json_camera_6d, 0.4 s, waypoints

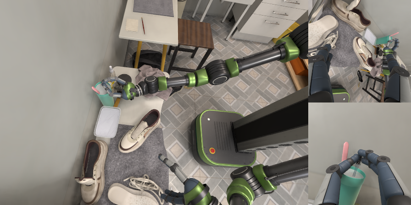R -225 -88 661, -85 -27 -45, 29 -96 3, 0, tips 0 -9 145, 12 4 146, -12 10 147. L 35 252 478, -71 -9 70, -11 -97 -23, 126, tips 0 75 145, 12 -74 147, -12 -74 147. Camera 1400, 12 -43 -90
{"right": {"position": [-0.225, -0.088, 0.661], "rotation": [0.439, 0.100, -0.893, 0.289, -0.957, 0.035], "gripper": 0.000, "thumb": [0.000, -0.009, 0.145], "index": [0.012, 0.004, 0.146], "middle": [-0.012, 0.010, 0.147]}, "left": {"position": [0.035, 0.252, 0.478], "rotation": [-0.693, 0.243, -0.679, -0.111, -0.966, -0.232], "gripper": 0.126, "thumb": [0.000, 0.075, 0.145], "index": [0.012, -0.074, 0.147], "middle": [-0.012, -0.074, 0.147]}}

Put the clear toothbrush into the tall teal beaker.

{"right": {"position": [-0.226, -0.088, 0.661], "rotation": [0.439, 0.100, -0.893, 0.289, -0.957, 0.035], "gripper": 0.005, "thumb": [0.000, -0.012, 0.145], "index": [0.012, 0.008, 0.146], "middle": [-0.012, 0.014, 0.147]}, "left": {"position": [0.035, 0.252, 0.478], "rotation": [-0.693, 0.243, -0.679, -0.111, -0.966, -0.233], "gripper": 0.126, "thumb": [0.000, 0.075, 0.145], "index": [0.012, -0.075, 0.146], "middle": [-0.012, -0.074, 0.147]}}
